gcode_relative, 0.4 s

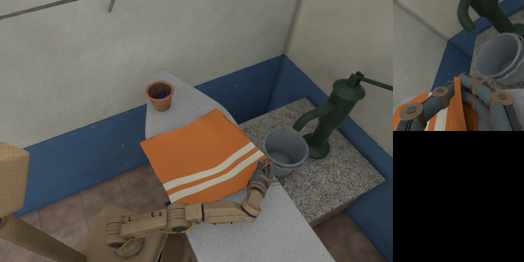R 443 -413 911, 95 -12 -29, -30 -64 -71, 0, tips 0 -8 123, 10 6 124, -10 6 124. Camera -82 -350 1791, 54 21 -82, 33 -94 -3

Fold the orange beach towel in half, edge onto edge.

G91 G1 X0.1 Y0.5 Z5.0 A0.0 B0.0 C0.0 S19.1
M100 (thumb) 0.0 -19.5 6.1
M100 (index) 0.0 18.1 4.3
M100 (middle) 0.0 18.2 4.3
